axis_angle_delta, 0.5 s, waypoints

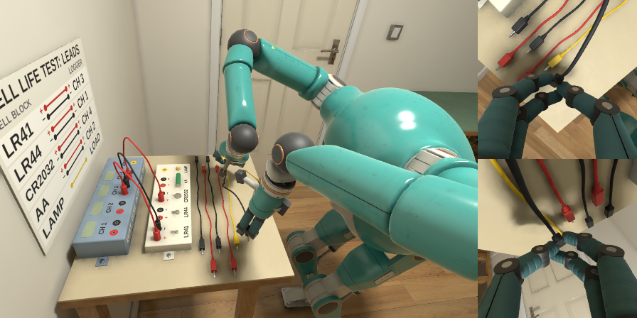R 431 -152 48, 2 -69 -73, 88 -33 34, 0, tips 0 -6 143, 12 14 147, -12 -3 143. L 419 158 73, 16 -19 -97, -71 -70 2, 0, tips 0 8 145, 12 -13 147, -12 0 143. Base. Camera 553 550 526, -18 -82 -55, -98 16 8

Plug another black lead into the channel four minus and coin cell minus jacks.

right position: 5.5 0.0 3.7; rotation: 0.84 -0.38 -0.38 28.0; thumb: 0.0 1.0 -0.4; index: 0.0 -1.4 -0.5; middle: 0.0 -0.4 -0.2
left position: 3.3 -5.7 2.5; rotation: -0.34 -0.29 0.90 22.7; thumb: 0.0 -1.0 -0.5; index: 0.0 1.9 -0.9; middle: 0.0 0.3 -0.1
base: 0.0 0.0 0.0
